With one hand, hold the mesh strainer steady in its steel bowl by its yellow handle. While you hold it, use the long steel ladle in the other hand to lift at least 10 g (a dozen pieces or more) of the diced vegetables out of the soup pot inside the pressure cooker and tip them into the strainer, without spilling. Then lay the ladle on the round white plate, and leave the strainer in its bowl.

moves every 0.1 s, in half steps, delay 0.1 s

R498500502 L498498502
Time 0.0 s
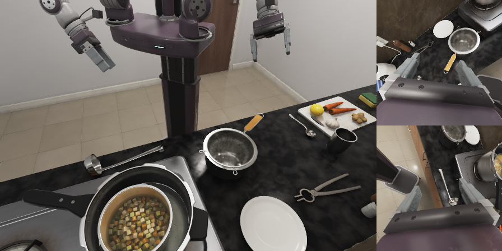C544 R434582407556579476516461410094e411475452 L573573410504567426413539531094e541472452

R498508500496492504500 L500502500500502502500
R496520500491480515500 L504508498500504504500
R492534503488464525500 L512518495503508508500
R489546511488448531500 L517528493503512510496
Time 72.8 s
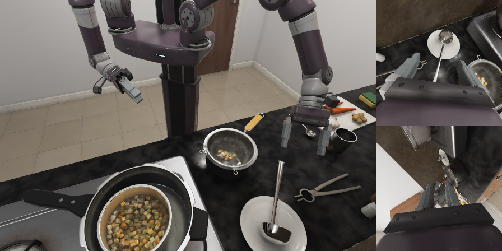C544 R459602391571531437496591541030e418517440 L590617342479570431404499529093e564524410

L533520511
L517508507
hold
hold
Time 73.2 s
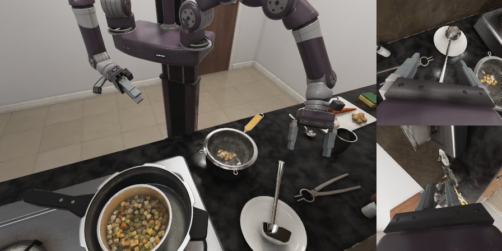C544 R459602391571531437496591541030e418517440 L596621344481569431404500527093e569530411

hold
hold
hold
hold
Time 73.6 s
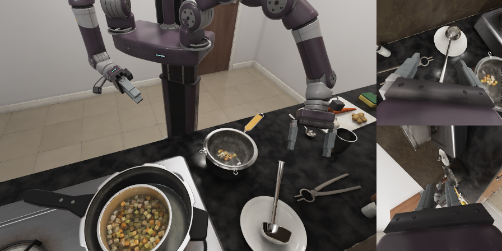C544 R459602391571531437497591541030e418517440 L596621344481570431404500526093e569530411

hold
hold
hold
hold
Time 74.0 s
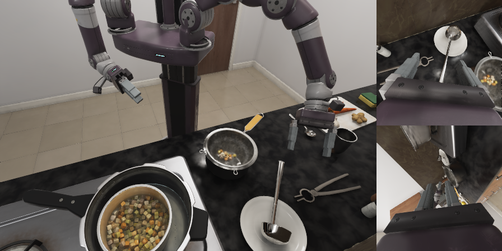C544 R459602391571531437497591541030e418517440 L596621344481570431404500526093e569530411

hold
hold
hold
hold
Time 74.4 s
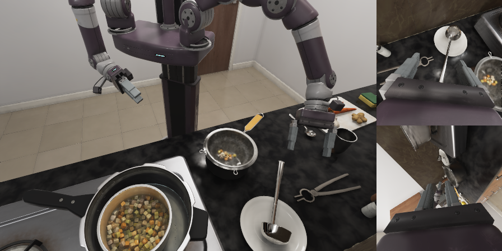C544 R459602391571531437497591541030e418517440 L596621344481570431404500526093e569530411

hold
hold
hold
hold
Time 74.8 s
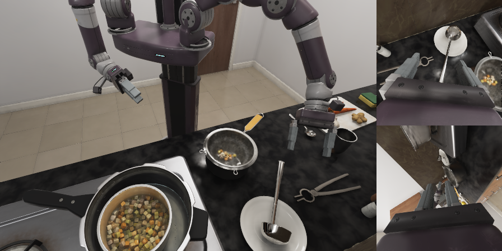C544 R459602391571531437497591541030e418517440 L596621344481570431404500526093e569530411

done
